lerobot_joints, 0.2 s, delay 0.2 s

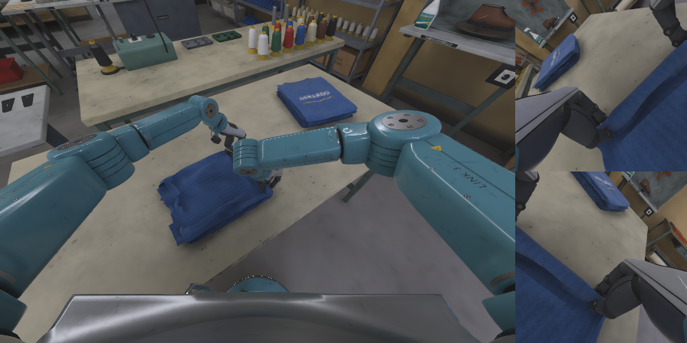R joints 86 6 -105 92 62 -98 146, 451 -31 26, -9 13 -99, 54 -82 -16, 3, tips 15 31 125, 22 49 125, 5 50 126. L joints 77 17 -78 54 81 -56 -24, 614 89 25, -8 13 -99, -54 83 16, 3, tips 15 -31 124, 21 -49 125, 2 -48 125. Torso joints 286. Base. Head 0 54. Camera 149 0 531, 58 0 -81, 0 -100 0
{"right_j1.pos": 86.1, "right_j2.pos": 6.1, "right_j3.pos": -104.6, "right_j4.pos": 91.6, "right_j5.pos": 61.6, "right_j6.pos": -98.1, "right_j7.pos": 146.2, "right_grip.pos": 3, "right_thumb_x.pos": 14.7, "right_thumb_y.pos": 31.4, "right_thumb_z.pos": 124.6, "right_index_x.pos": 21.5, "right_index_y.pos": 48.7, "right_index_z.pos": 125.2, "right_middle_x.pos": 5.4, "right_middle_y.pos": 50.4, "right_middle_z.pos": 126.1, "left_j1.pos": 76.7, "left_j2.pos": 16.6, "left_j3.pos": -78.3, "left_j4.pos": 54.0, "left_j5.pos": 81.1, "left_j6.pos": -56.1, "left_j7.pos": -24.1, "left_grip.pos": 3, "left_thumb_x.pos": 14.5, "left_thumb_y.pos": -30.5, "left_thumb_z.pos": 124.2, "left_index_x.pos": 21.4, "left_index_y.pos": -48.8, "left_index_z.pos": 125.2, "left_middle_x.pos": 1.9, "left_middle_y.pos": -48.4, "left_middle_z.pos": 125.5, "t1.pos": 286.4, "forward.pos": 0.0, "left.pos": 0.0, "turn_left.pos": 0.0, "pan.pos": 0.0, "tilt.pos": 54.3}

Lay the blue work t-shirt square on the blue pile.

{"right_j1.pos": 89.5, "right_j2.pos": 4.2, "right_j3.pos": -103.6, "right_j4.pos": 93.8, "right_j5.pos": 62.8, "right_j6.pos": -105.3, "right_j7.pos": 148.0, "right_grip.pos": 0, "right_thumb_x.pos": 18.8, "right_thumb_y.pos": 62.4, "right_thumb_z.pos": 111.6, "right_index_x.pos": 18.3, "right_index_y.pos": 28.7, "right_index_z.pos": 115.0, "right_middle_x.pos": 5.0, "right_middle_y.pos": 39.4, "right_middle_z.pos": 120.4, "left_j1.pos": 77.1, "left_j2.pos": 21.3, "left_j3.pos": -75.4, "left_j4.pos": 62.0, "left_j5.pos": 81.5, "left_j6.pos": -54.8, "left_j7.pos": -21.4, "left_grip.pos": 0, "left_thumb_x.pos": 18.5, "left_thumb_y.pos": -62.4, "left_thumb_z.pos": 112.3, "left_index_x.pos": 18.4, "left_index_y.pos": -27.9, "left_index_z.pos": 115.2, "left_middle_x.pos": 4.9, "left_middle_y.pos": -37.3, "left_middle_z.pos": 120.5, "t1.pos": 286.5, "forward.pos": 0.2, "left.pos": -0.1, "turn_left.pos": 0.0, "pan.pos": -0.1, "tilt.pos": 54.3}
